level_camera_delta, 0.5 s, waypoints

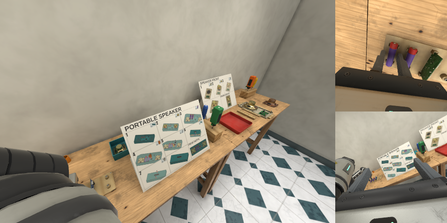R 327 156 -41, -51 7 86, 84 25 48, 110. L -396 532 158, -15 98 -9, 83 18 52, 30. Base. Head 34 34. Camera 559, 0 56 83, 100 0 0

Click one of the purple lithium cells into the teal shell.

R500500500 L500505500500500500470 B500500500 E501500
